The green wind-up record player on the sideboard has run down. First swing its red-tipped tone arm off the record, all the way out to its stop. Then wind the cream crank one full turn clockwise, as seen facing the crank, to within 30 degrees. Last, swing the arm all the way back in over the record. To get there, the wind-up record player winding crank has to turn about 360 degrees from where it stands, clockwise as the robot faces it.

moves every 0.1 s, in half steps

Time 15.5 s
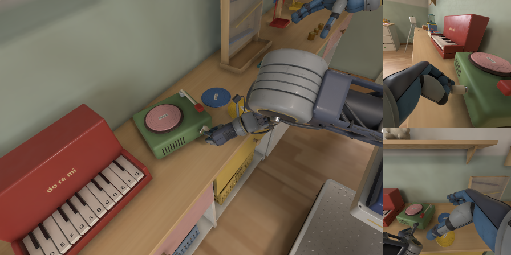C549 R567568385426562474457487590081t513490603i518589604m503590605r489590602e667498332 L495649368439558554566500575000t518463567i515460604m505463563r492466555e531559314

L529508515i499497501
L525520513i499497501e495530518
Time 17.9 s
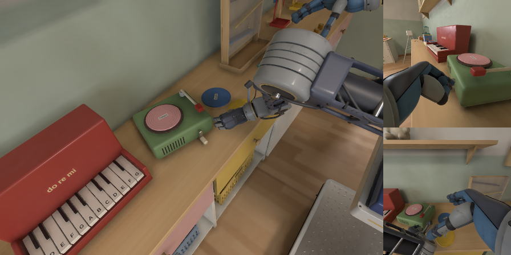C549 R567568385426562474457487590081t513490603i518589604m503590605r489590602e667498332 L504642381439562550571514569000t518463567i515459605m505463563r492466555e536557325

L491456558488506505500
L491470545491506504500
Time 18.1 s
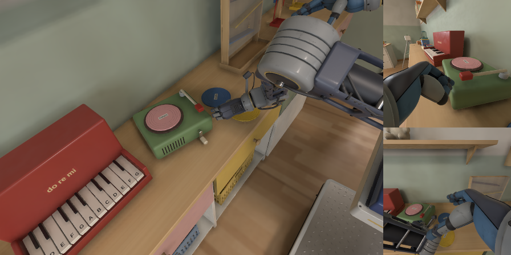C549 R567568385426562474457487590081t513490603i518589604m503590605r489590602e667498332 L503638387439563549572519566000t518463567i515459605m505463563r492466555e539554328

L494486526495504502500
L497494510
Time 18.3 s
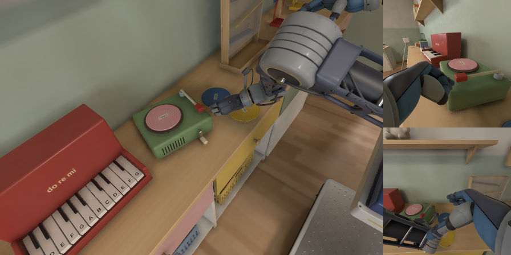C549 R567568386426562474457487590081t513490603i518589604m503590605r489590602e667498332 L502637389440563548573520565000t518463567i515459605m505463563r492466555e540553330

hold
hold
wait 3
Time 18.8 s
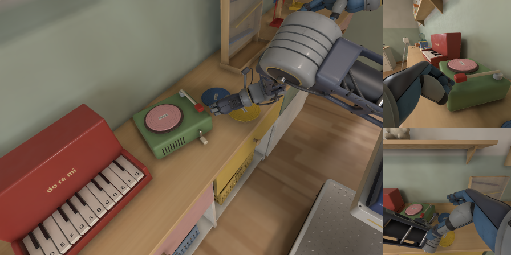C549 R567568386426562474457487590081t513490603i518589604m503590605r489590602e667498332 L502637389440563548573520565000t518463567i515459605m505463563r492466555e540553330

L502502496
hold
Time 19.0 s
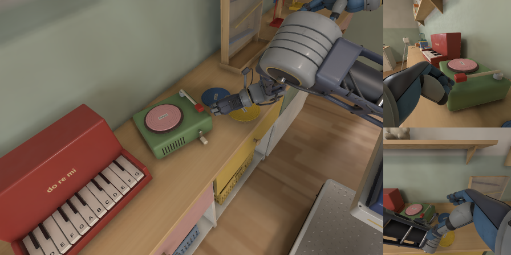C549 R567568386426562474457487590081t513490603i518589604m503590605r489590602e667498332 L502637389440563548573520565000t518463567i515459605m505463563r492466555e540553330

hold
hold
L494504508
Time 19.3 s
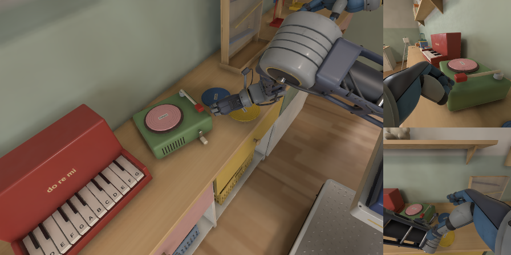C549 R567568386426562474457487590081t513490603i518589604m503590605r489590602e667498332 L502637389440563548573520565000t518463567i515459605m505463563r492466555e540553330

L486510518
L478512518
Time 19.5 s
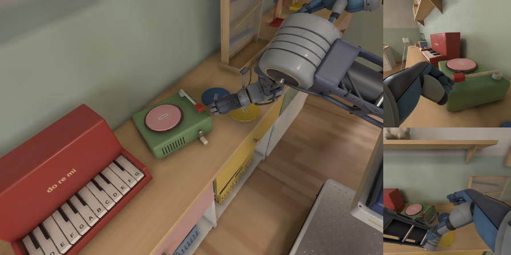C549 R567568386426562474457487590081t513490603i518589604m503590605r489590602e667498332 L500638391440563548573520565000t518463567i515459605m505463563r492466555e540554331

L467512512
L463508502
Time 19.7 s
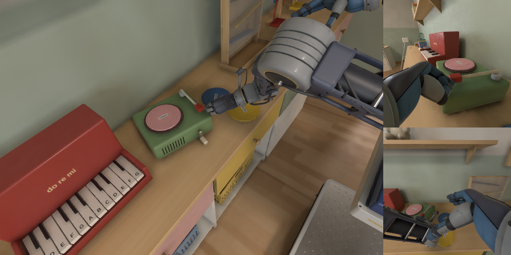C549 R567568385426562474457487590081t513490603i518589604m503590605r489590602e667498332 L497639392440563548573520565000t518463567i515459605m505463563r492466555e539556331

L463504490
L461500480e485514481
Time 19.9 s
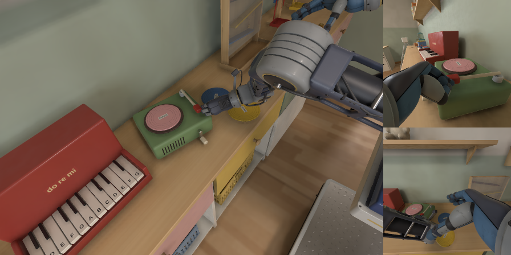C549 R567568386426562474457487590081t513490603i518589604m503590605r489590602e667498332 L492640392440563548573520565000t518463567i515459605m505463563r492466555e538556330

L459500475e483512476
L456500476
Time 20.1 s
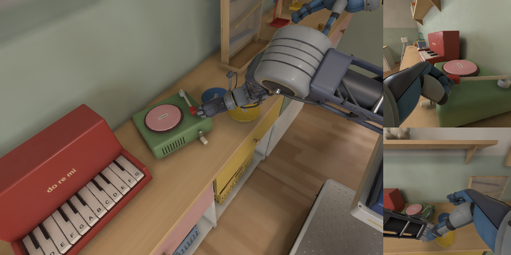C549 R567568386426562474457487590081t513490603i518589604m503590605r489590602e667498332 L488640389440563548573520565000t518463567i515459605m505463563r492466555e537557327

L452500480
L454500485
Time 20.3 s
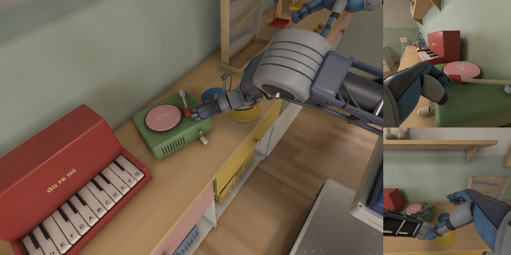C549 R567568386426562474457487590081t513490603i518589604m503590605r489590602e667498332 L483640387440563548573520565000t518463567i515459605m505463563r492466555e536557325

L461500489
L468500493
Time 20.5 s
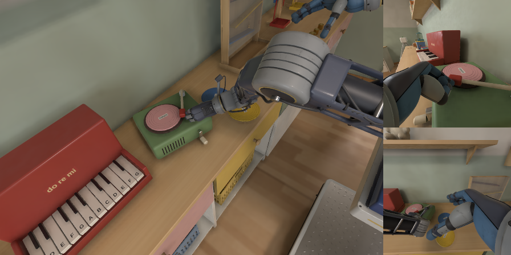C549 R567568386426562474457487590081t513490603i518589604m503590605r489590602e667498332 L478640386440563548573520565000t518463567i515459605m505463563r492466555e535557324

L471500494
L479500498
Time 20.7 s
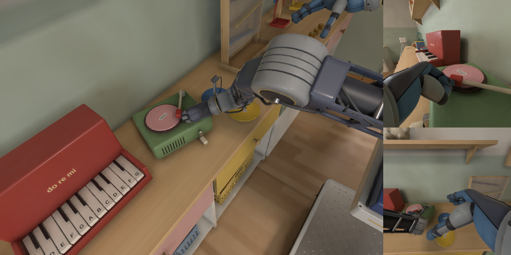C549 R567568385426562474457487590081t513490603i518589604m503590605r489590602e667498332 L475640386440563548573520565000t518463567i515459605m505463563r492466555e535558323

L485500499
hold
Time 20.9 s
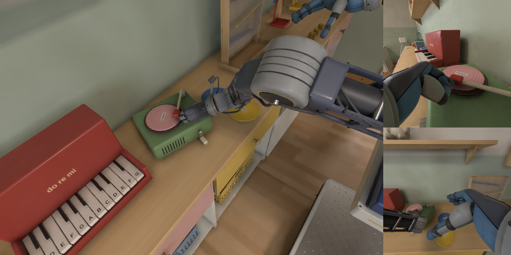C549 R567568385426562474457487590081t513490603i518589604m503590605r489590602e667498332 L473640386440563548573520565000t518463567i515461604m505463563r492466555e534558323

Li500499500
hold
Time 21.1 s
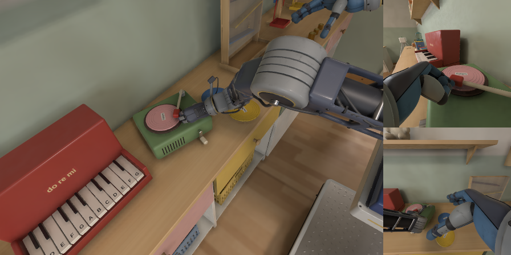C549 R567568385426562474457487590081t513490603i518589604m503590605r489590602e667498332 L473640386440563548573520565000t518463567i515462604m505463563r492466555e534558323

Li499497501
hold
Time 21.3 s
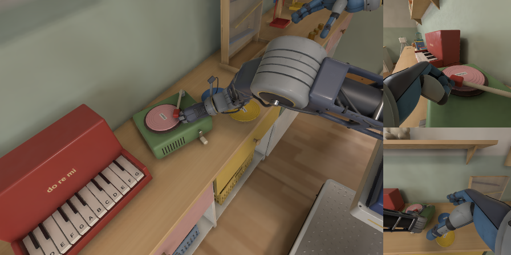C549 R567568385426562474457487590081t513490603i518589604m503590605r489590602e667498332 L473640386440563548573520565000t518463567i515462604m505463563r492466555e534558323

L501500498i499496501
Li499497501
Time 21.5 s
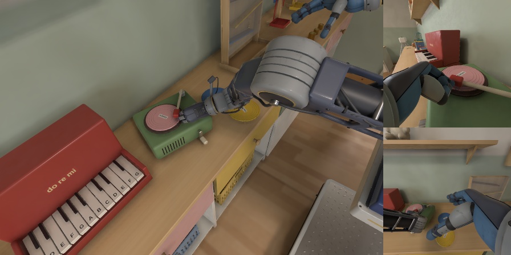C549 R567568385426562474457487590081t513490603i518589604m503590605r489590602e667498332 L473640386440563549573520565000t518463567i515462604m505463563r492466555e534558323

hold
L504498497i499495502
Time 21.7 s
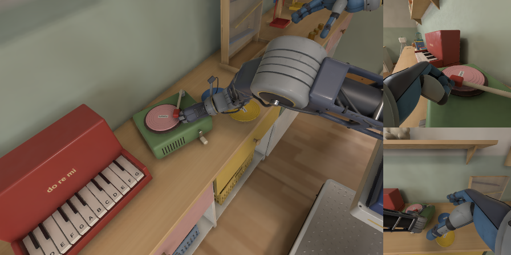C549 R567568386426562474457487590081t513490603i518589604m503590605r489590602e667498332 L473640386440563549573520565000t518463567i515462604m505463563r492466555e534558323

L513494493i499496501
L524488488500502500500i499497501
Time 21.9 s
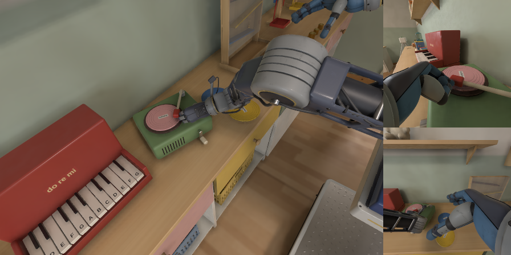C549 R567568386426562474457487590081t513490603i518589604m503590605r489590602e667498332 L473639385440563548573520565000t518463567i514459605m505463563r492466555e535558322

L538480479500504500500i500501500
L544472466500506500500e504470475
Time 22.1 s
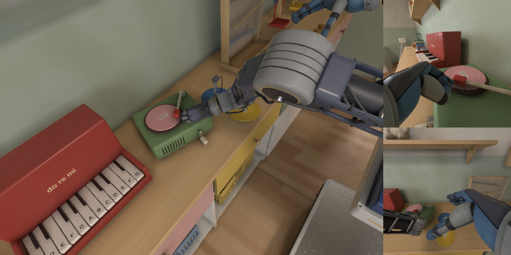C549 R567568385426562474457487590081t513490603i518589604m503590605r489590602e667498332 L477637383440563549574520564000t518463567i514458605m505463563r492466555e535554321

L540464453498506499500e506460462
L533458440498506499500e509452455
